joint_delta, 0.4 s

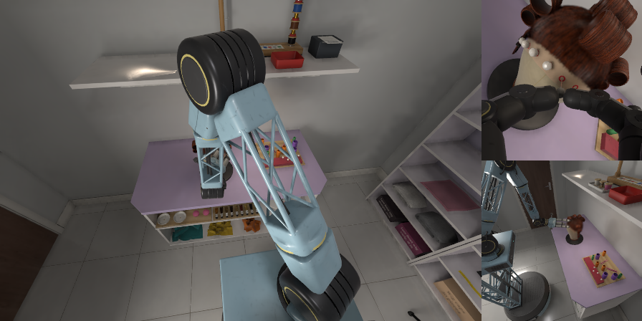R joints -32 36 3 137 36 -60 46, 663 241 237, 90 1 -43, 27 -78 56, 4, tips 0 -15 158, 30 97 176, 0 12 160, -30 94 176. Torso joints 549. Base. Camera 18 191 939, 66 -10 -74, -15 -99 0

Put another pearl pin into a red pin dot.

R502502499496497501500496t500506496i500500500m500492495r500500500 B500500500
